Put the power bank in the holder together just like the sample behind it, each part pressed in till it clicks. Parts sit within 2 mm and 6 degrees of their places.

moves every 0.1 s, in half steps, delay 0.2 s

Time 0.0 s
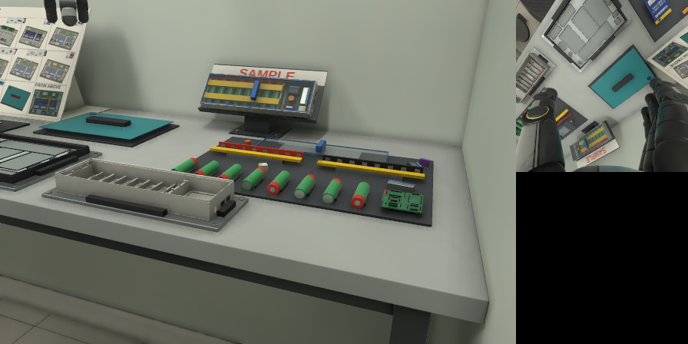C519 R410502476500600500461500592153t500408676i530590678m500590678r470590678e393364384

hold
Ri500503499r500503499
Ri500513494r500513494
Ri500520490r500520490
Ri500527483r500527483
Ri500521485r500521485
Ri500513489r500513489
Ri500507494r500507494
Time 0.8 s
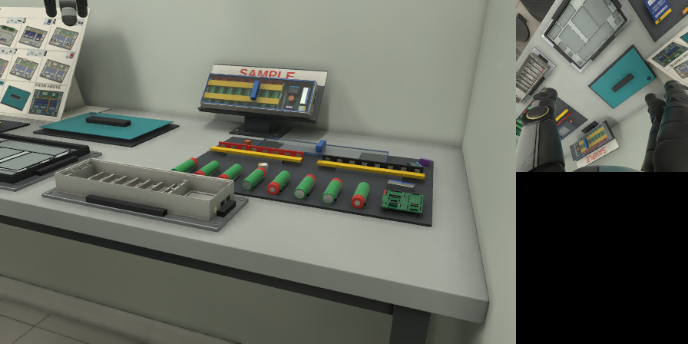C519 R410502476500600500461500592153t500407676i530615665m500590678r470615665e393364384

hold
hold
B505500500
B518500500
B532500500
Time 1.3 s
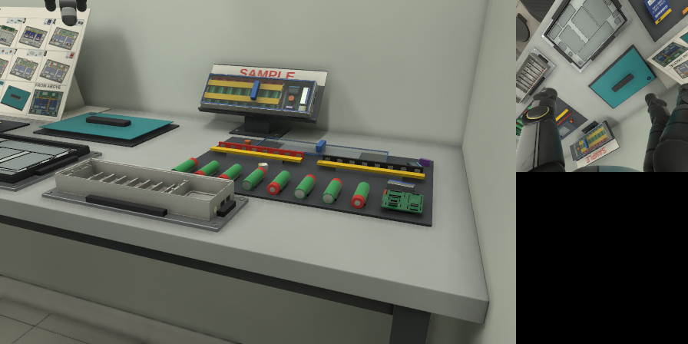C519 R410502476500600500461500592153t500407676i530625657m500590678r470625657e393364384

B538500500
B533500500
B518500500
hold
hold
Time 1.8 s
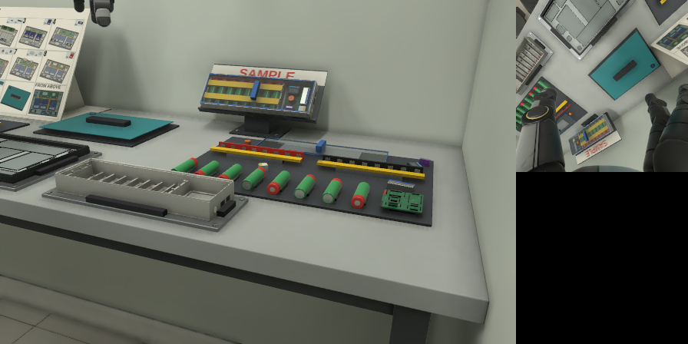C519 R424502482499600500461500592153t500407676i530625657m500590678r470625657e406364389

hold
hold
hold
hold
R500502500
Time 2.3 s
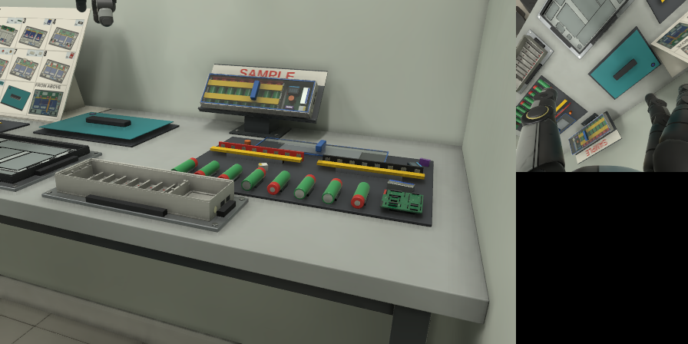C519 R424502482500600500461500592153t500407676i530625657m500590678r470625657e407364390

R500514500e500512500
R500528498e500528500
R500542498e500542500
R502552500e502548504
R500554500e502548504
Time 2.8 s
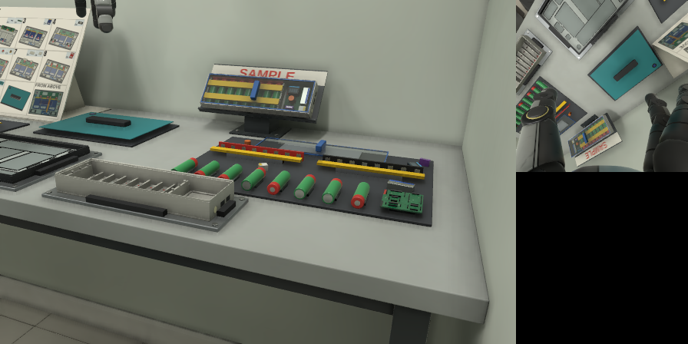C519 R424506482500600500461500592153t500407676i530625657m500590678r470625657e407367390

R500550500e502546502
R500542500e500544500
R500540500e500544498
R500544500e500544498
R500546498e500544500
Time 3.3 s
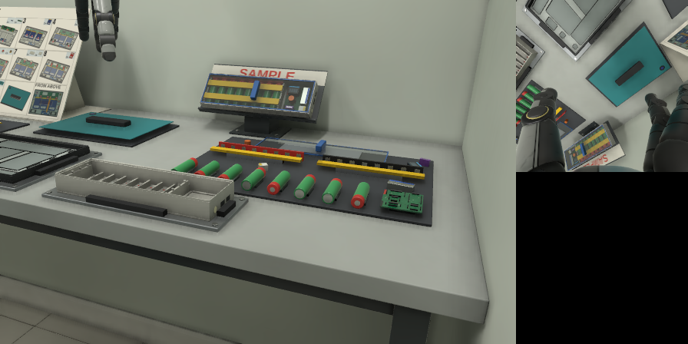C519 R424518482500600500461500592153t500407676i530625657m500590678r470625657e407378391

R500542498e500542500
R500540500e500542500
R500536500e498542498
R500528500e496538494
R500514500
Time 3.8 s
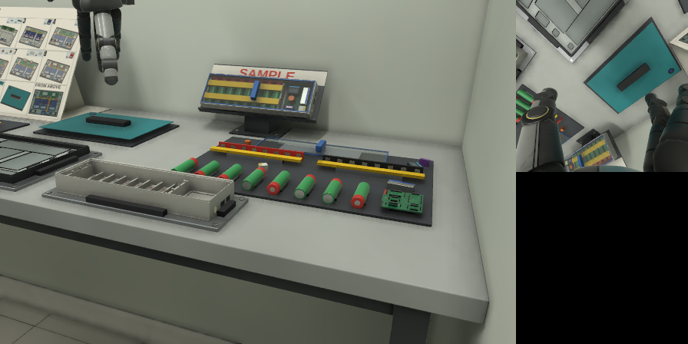C519 R424528482500600500461500592153t500407676i530625657m500590678r470625657e407389390

hold
hold
hold
hold
hold
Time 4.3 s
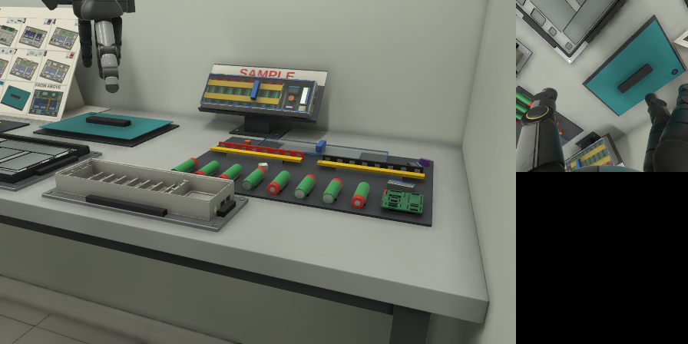C519 R424532482500600500461500592153t500407676i530625657m500590678r470625657e407394390

R510500488500504502500t500503500m500497500
R522500476498510506500t500507500m500493500
R537498461496516508500t500509500m500491500
R545498455496520510500t500510499m500490499
R551498447496524512500t500510499m500490499
R557500441496526514500t500508500m500490500
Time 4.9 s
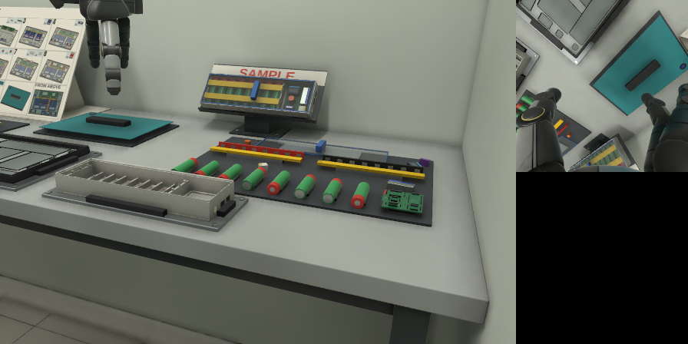C519 R429531477496600499468500595143t500416676i530625657m500581679r470625657e409394387

R561500439496526516500t500507500m500490500
R561502439498526516500t500506500m500490500
R559504437498526514500t500507500m500489500
R559508437498526514500t500507499m500489500
R559510439498526514500t500508499m500489500
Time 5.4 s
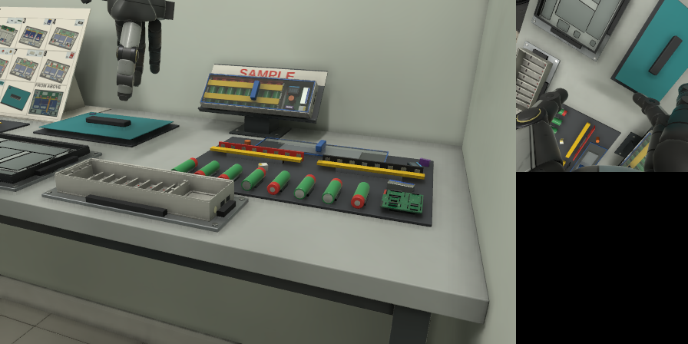C519 R443531462483599499490499600115t500427676i530625657m500565678r470625657e417394379

R561512439500526516500t500508500m500489500
R559514437500526516500t500508500m500489500
R557516439500526514500t500509500m500488500
R557518439502526514500t500510500m500488500
R555518441502526514500t500510500m500489500
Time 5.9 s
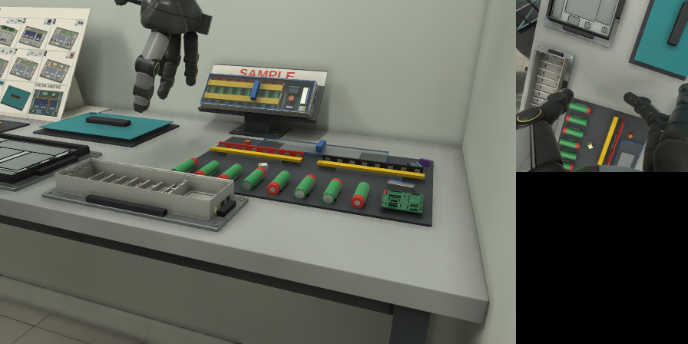C519 R457534447471596504513500599087t500438676i530625657m500548678r470625657e426396369

R551518443502524514500t500509500m500495500
R543516453502520510500t500509500m500496500
R531514465502514506500t500510500
R522514476502510504500t500511500
Rt500503500i500499501m500494499r500499501
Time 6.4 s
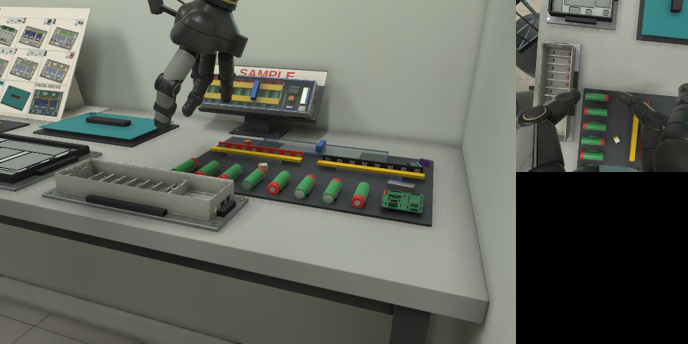C519 R470538434463592512532500595062t500452676i530625657m500537678r470625657e435400360

Rt500512497i500495505m500478494r500495505
Rt500502500i500500501m500501500r500500501
R500500500i500501499m500505501r500501499
Rt500500501m500512503
Ri500502498m500505501r500502498
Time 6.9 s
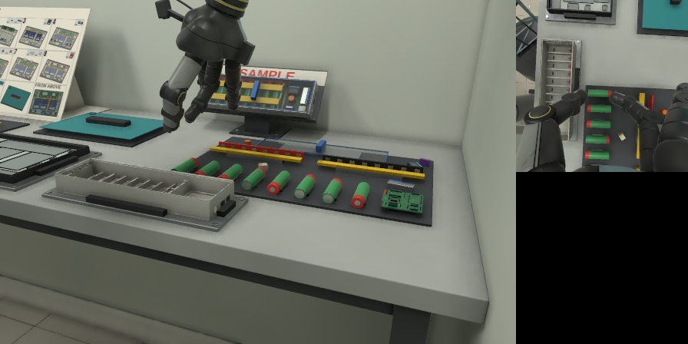C519 R471540432462591514535500594042t500462675i530623658m500527676r470623658e437401358

hold
hold
R500526500
R502550498500500502500
R502566498i500503497r500503497
R502558498
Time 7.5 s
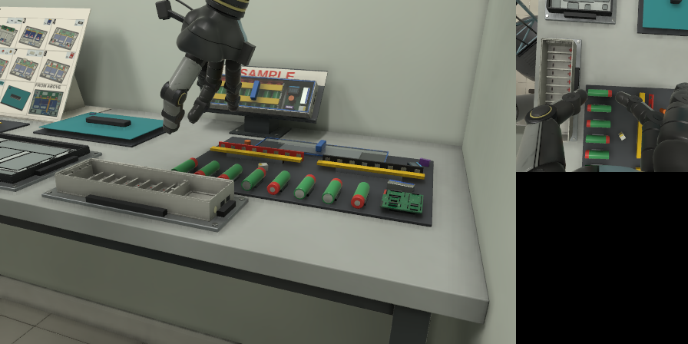C519 R472541432462592514535500594050t500462676i530623659m500535678r470623659e438402358

R500536500
R500514498
hold
hold
hold
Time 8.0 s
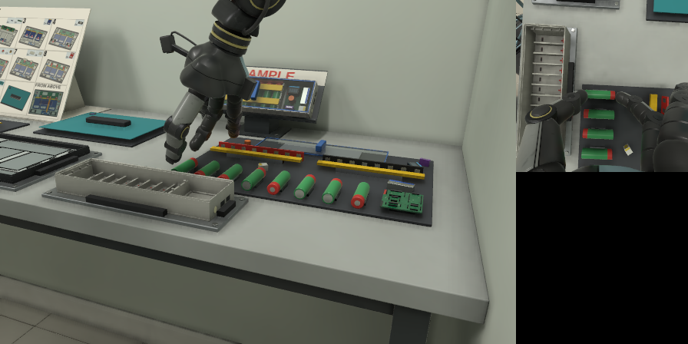C519 R472552432461591514535501594050t500462676i530622659m500535678r470622659e444408360

R500512500
R498522498502500498500
R498520498
hold
hold
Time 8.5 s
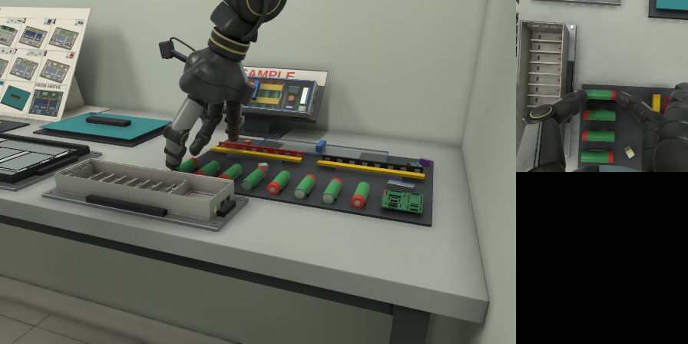C519 R472555431462591515535500594049t500462676i530622659m500535678r470622659e445409360

hold
R502500500t500501500i500503498m500499500r500503498
R500502500t500505500m500495500
R500502500
Rt500505500m500495500
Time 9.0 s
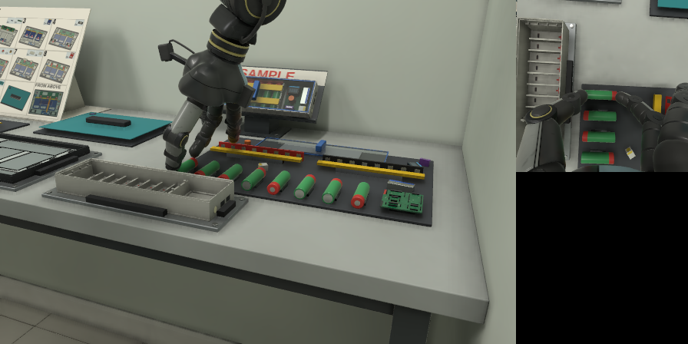C519 R472555431462591515535499594049t500463676i530623658m500534678r470623658e445409360

Rt500505500m500495500
Rt500505500m500500499
Rt500505500m500501500
Rt500501500m500498500
Rt500501499i500496503m500494499r500496503
R500498500i500494505r500494505
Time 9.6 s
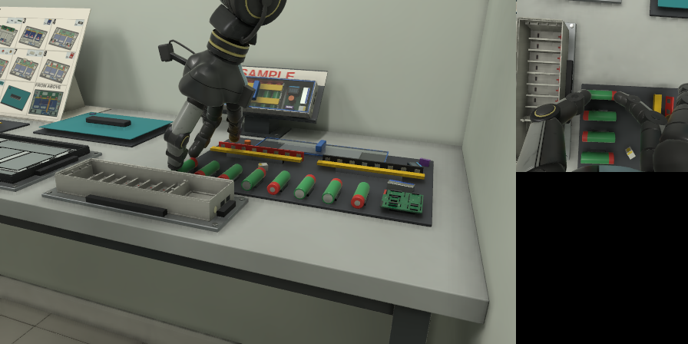C519 R472555431462591515535499594040t500469676i530625657m500532678r470625657e445409360

R500490500i500494505r500494505
R498476498i500495504r500495504
R494462498i500495504r500495504
R470458487
R433460471502502500500i500497503r500497503
R401470458
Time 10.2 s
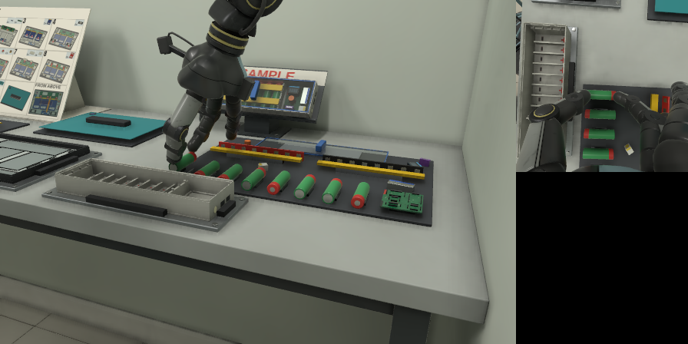C519 R471552431462591515535499594040t500468676i530617663m500530678r470617663e443407359

R387476450502500500500
R385484450502500500500i500501499r500501499
R387490450502500500500
R407504458502500502500
R439522473502500502500i500499500r500499500
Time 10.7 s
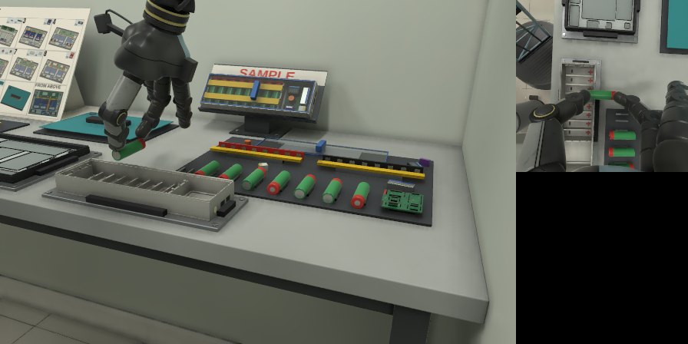C519 R449544421463592517536497593040t500468676i530614666m500530678r470614666e428392351

R472526489
R490516496i500498501r500498501
hold
hold
hold
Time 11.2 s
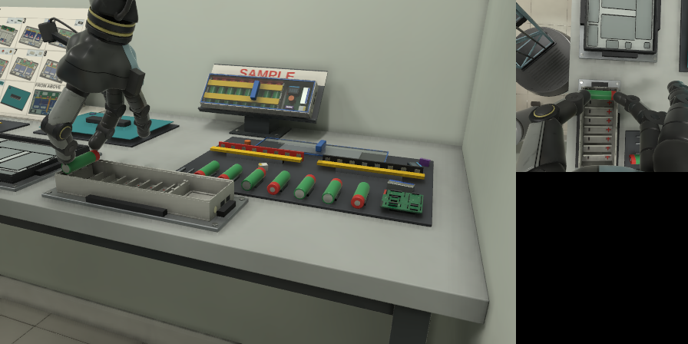C519 R435548415463591518537496593040t500468676i530613666m500530678r470613666e424389348

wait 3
R504506498
R508514496
R508520498
R504520500502500500500
R502512500
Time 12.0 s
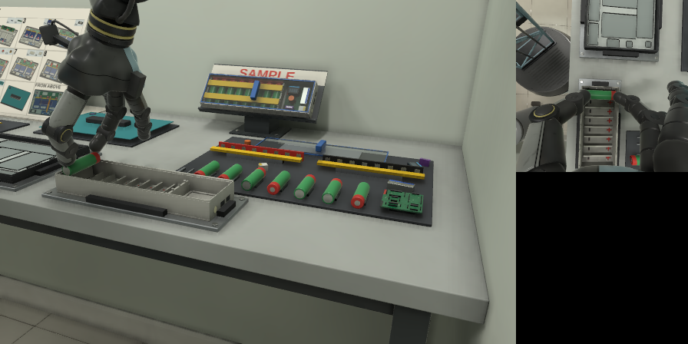C519 R435549415463591518536496593040t500468676i530613666m500530678r470613666e425390348

hold
hold
R498500500
hold
Ri500501500m500496499r500501500
Rt500501500i500505496m500499500r500505496
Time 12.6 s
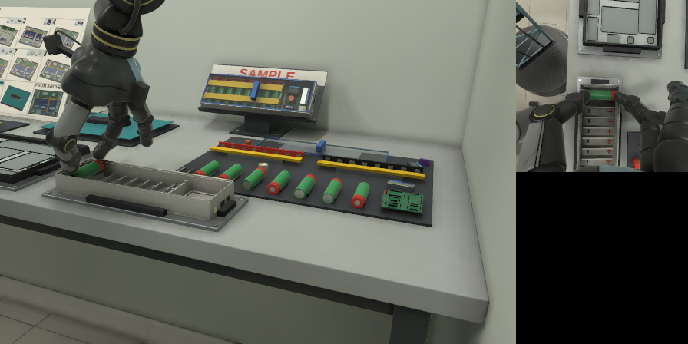C519 R436552415463591519536495593040t500468676i530613666m500530678r470613666e428392348

Rt500498500i500509493m500502500r500509493
Rt500497500i500510492m500503500r500510492
hold
hold
R500492498498500498500
R498476496496500494500
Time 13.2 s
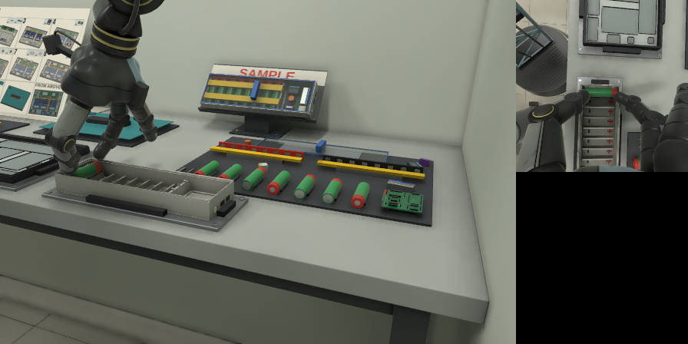C519 R436552415463591519536495593044t500466676i530624657m500533678r470624657e428392348

R490472490492500484500e442464505
R480482482485500470500e424456513
R476496474481500460500e412456524
R476502474479500458500e413462536
R480512478481500462500e431476541
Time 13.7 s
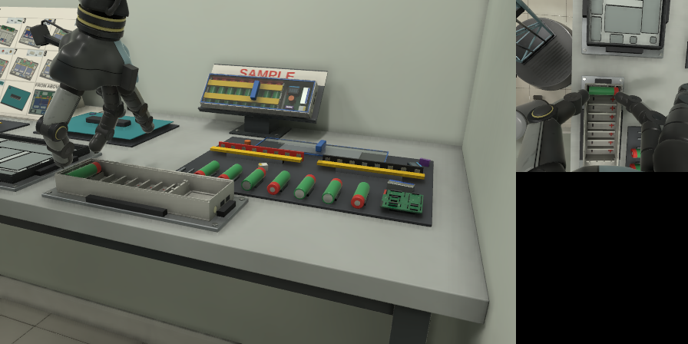C519 R435548412473595514536497593045t500465676i530625657m500533678r470625657e418386349

R486516486485500472500e453488543
R492512492492498484500e475496528
hold
hold
hold
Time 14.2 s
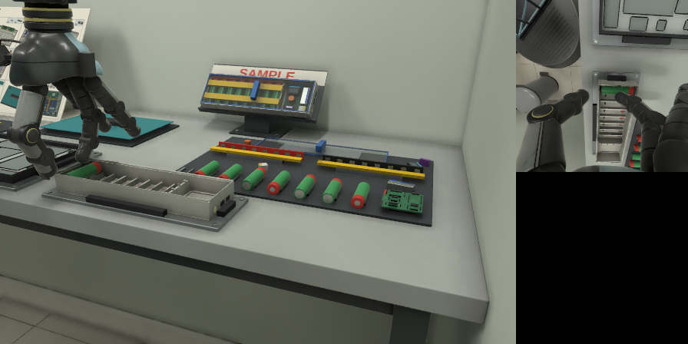C519 R431551407498600501536499593045t500465676i530625657m500533678r470625657e404380357

hold
R500508500500500498500
R500514500
R498516500500500498500
R498514500
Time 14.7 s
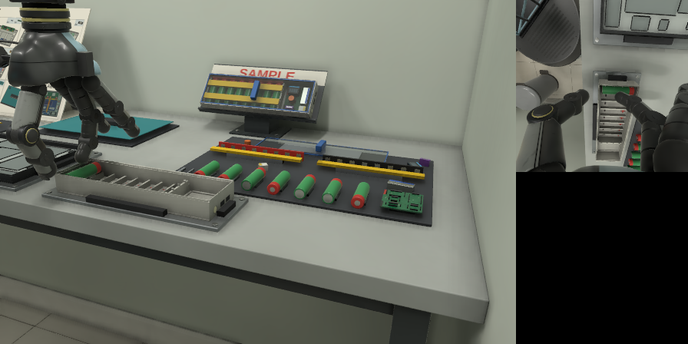C519 R431551407499600501535499594045t500465676i530625657m500533678r470625657e403380358

R498516500
R500518500
R500514498
hold
hold
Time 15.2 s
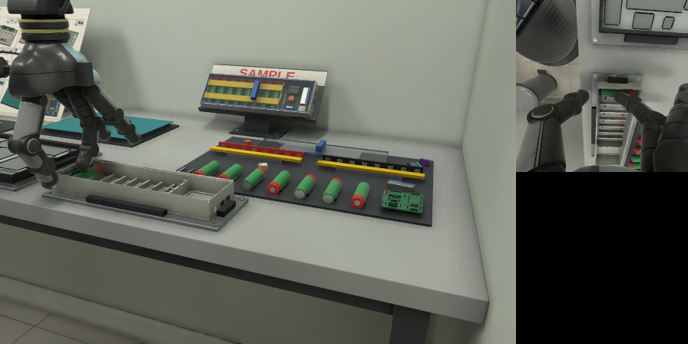C519 R431554408501600501535498594044t500465676i530625657m500532677r470625657e405382361

Rm500501502
hold
R500498498t500498500m500504503
R504480500
R528470509500500508500m500504502e504496480
R566470525502500516500m500501500e536510481
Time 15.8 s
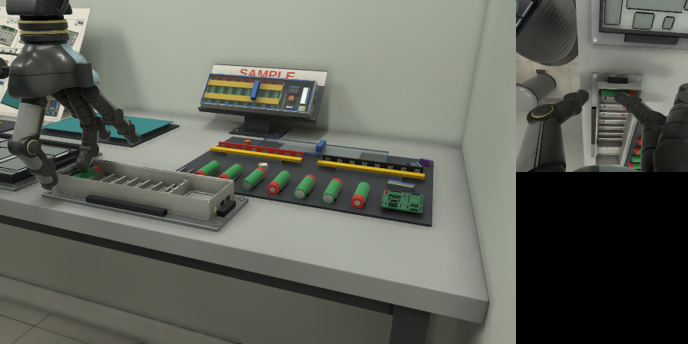C519 R431554407501600502535498594045t500465676i530625657m500533678r470625657e404381360

R603480538506500524500m500499499e574530487
R621486546509500528500
R625490548511502528500m500499499
R627496546511502528500
R625504548511500528500
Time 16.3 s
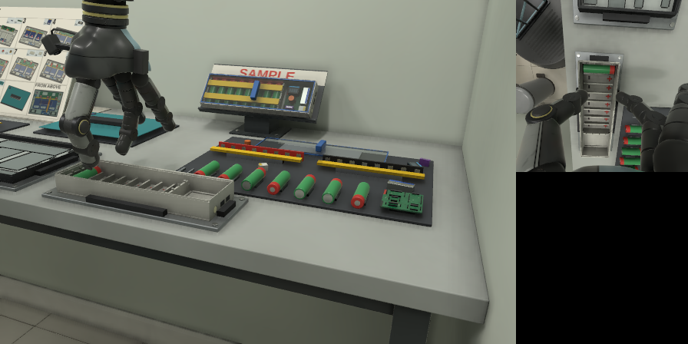C519 R448548414487599505535500594049t500463676i530625657m500535679r470625657e415386356

R621510546510500526500
R601518538508502522500
R568528525506502516500
R536530513
R514520506
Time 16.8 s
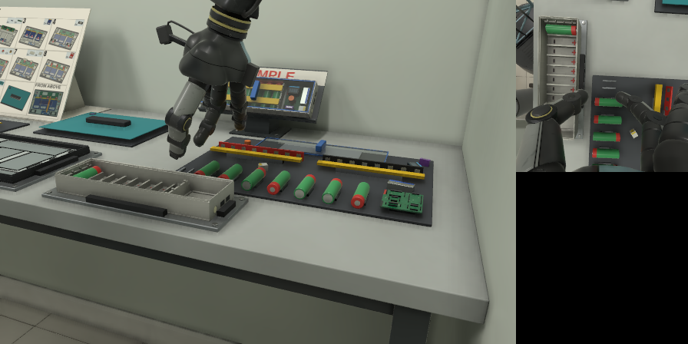C519 R477549426465593512535501594049t500463676i530625657m500535678r470625657e443406354

hold
hold
R500498500502500500500
R500500500
hold
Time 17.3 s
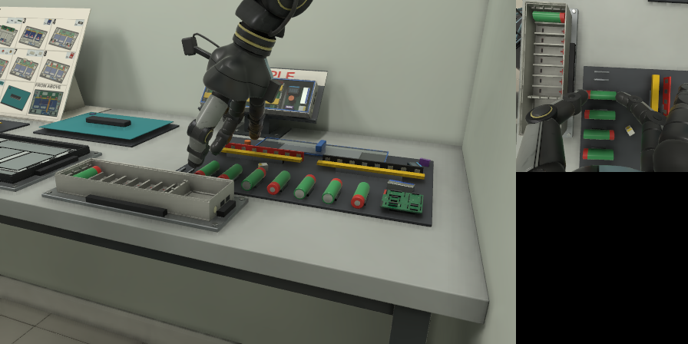C519 R481553428462591514536501593049t500463676i530625657m500535678r470625657e449412355

hold
hold
R498510500
R498520500
R498518500
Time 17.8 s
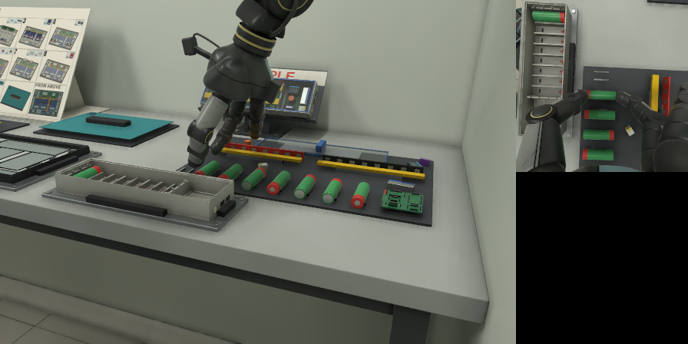C519 R481553428462591515536500593049t500463676i530625657m500535678r470625657e449412354

R500508500
hold
hold
Rt500501500m500498500
R500502500t500504500m500495500
Rm500495500
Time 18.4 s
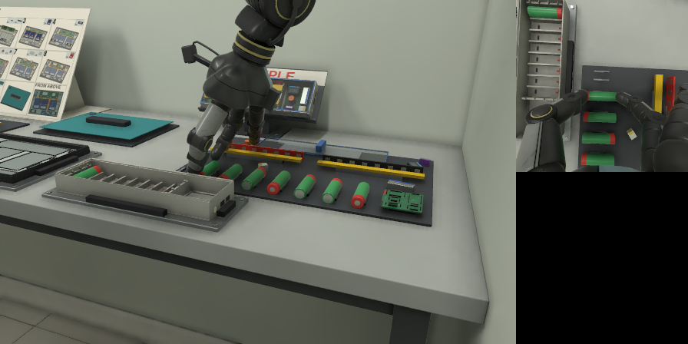C519 R481556428462591515536500593048t500463676i530625657m500534678r470625657e450414355

Rt500504500m500495500
Rt500505500m500494500
Rm500494500
Rt500504500m500499499
Rt500502500i500499501m500495499r500499501
Ri500497503m500495498r500497503
R500498500i500495504r500495504
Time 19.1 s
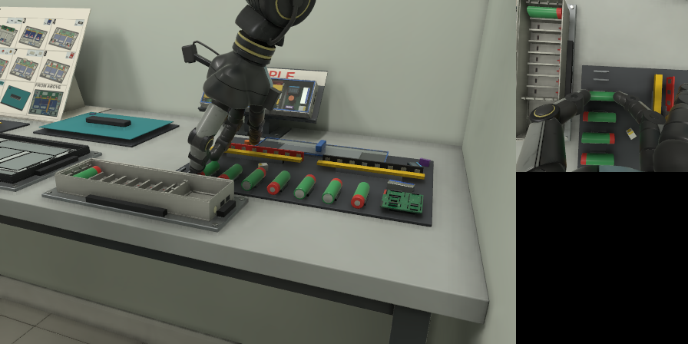C519 R481556428462591515536500593040t500468676i530625657m500531678r470625657e450414355

R500490498i500495504r500495504
R496480498500506498500t500502499i500496503m500495499r500496503
R488470494500520496500i500495504r500495504
R476470490496544492500i500494504r500494504
R462476485494574488500
